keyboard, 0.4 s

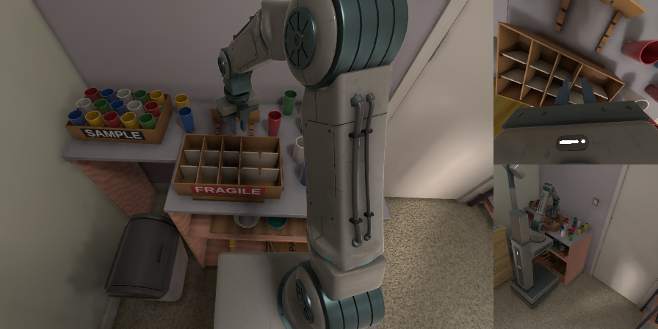R -26 545 526, -1 100 0, 88 0 48, 22. Base. Head 0 54. Camera 685, 0 81 58, 100 0 0

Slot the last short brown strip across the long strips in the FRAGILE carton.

> a4 r1 w75 q27
